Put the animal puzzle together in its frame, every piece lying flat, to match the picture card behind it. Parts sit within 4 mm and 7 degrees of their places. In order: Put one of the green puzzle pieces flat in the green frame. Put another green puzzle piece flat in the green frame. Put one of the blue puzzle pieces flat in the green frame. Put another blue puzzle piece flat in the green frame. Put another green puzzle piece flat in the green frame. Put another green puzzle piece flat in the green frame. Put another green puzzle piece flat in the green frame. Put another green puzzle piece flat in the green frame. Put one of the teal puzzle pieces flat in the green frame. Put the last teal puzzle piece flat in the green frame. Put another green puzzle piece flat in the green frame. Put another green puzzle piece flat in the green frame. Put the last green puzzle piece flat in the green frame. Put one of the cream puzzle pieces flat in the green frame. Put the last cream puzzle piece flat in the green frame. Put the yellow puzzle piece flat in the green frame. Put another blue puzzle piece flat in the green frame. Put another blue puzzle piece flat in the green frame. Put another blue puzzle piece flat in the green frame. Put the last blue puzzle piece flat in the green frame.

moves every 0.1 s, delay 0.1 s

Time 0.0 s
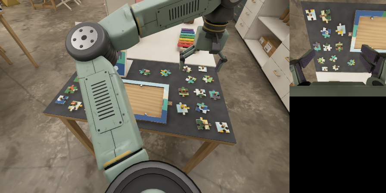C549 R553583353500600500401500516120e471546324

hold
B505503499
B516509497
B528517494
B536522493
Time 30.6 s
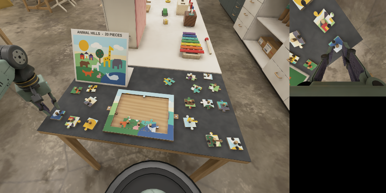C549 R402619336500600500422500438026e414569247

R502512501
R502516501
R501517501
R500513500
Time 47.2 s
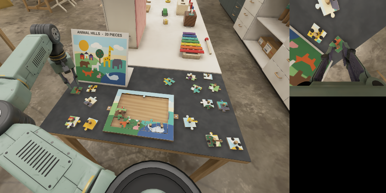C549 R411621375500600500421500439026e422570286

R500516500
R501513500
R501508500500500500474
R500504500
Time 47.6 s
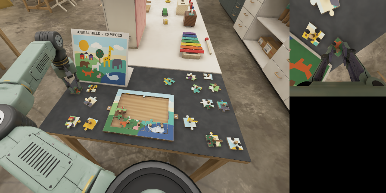C549 R411627375500600500421500439026e422573285

hold
hold
hold
hold
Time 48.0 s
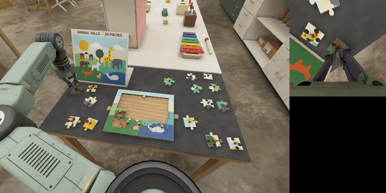C549 R411628375500600500421500439009e422573285

hold
hold
R500499500
R500494500
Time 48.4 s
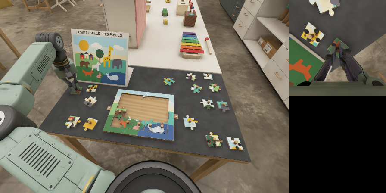C549 R411628375500600500421500439008e422573285

R501488499
R503483498
R507481495
R517482486
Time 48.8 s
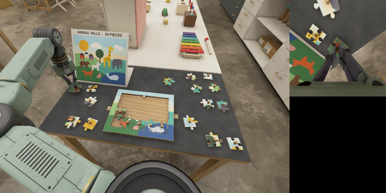C549 R412622374500600500421500439008e422571285

R528486477
R539490469
R546495463499501499500
R549498460
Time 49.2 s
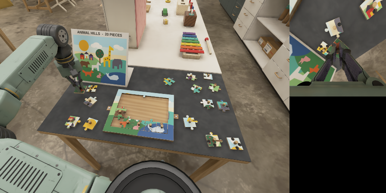C549 R426616363499600501420499439008e418568275

R551499459499501498500
R551500459499501499500
R551501459499501499500e496504480
R551502459e497503483
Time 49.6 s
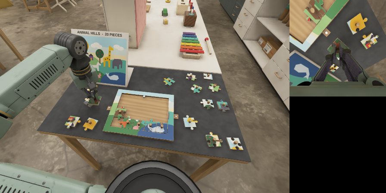C549 R448616345499600501419499441008e415567262

R550503460499501499500
R542505466
R535507473
R522509483499501498500
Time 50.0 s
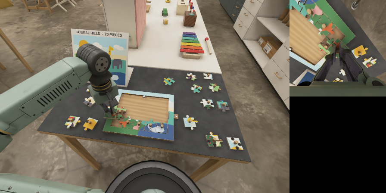C549 R468618329499600501419499442008e414567257

R511511491
R504511497
R501510499
R500506500
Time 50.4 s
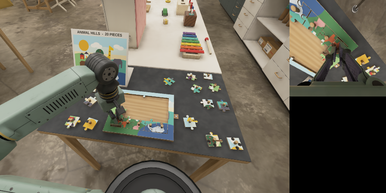C549 R472622325500600500418500442008e414569256

hold
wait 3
R500500500500501500500
R500500500500502500500
R500501500500502500500
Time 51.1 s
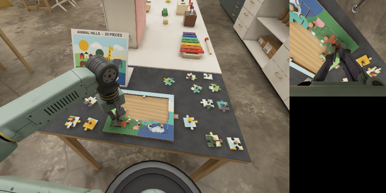C549 R472623325500600500418500443008e414570256

R500502501500502500500
R501504501
R500505500
R500506499
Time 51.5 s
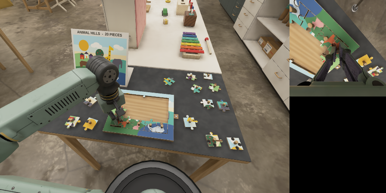C549 R472624325500600500416500445008e414571256

R500506500
hold
R501504500
hold
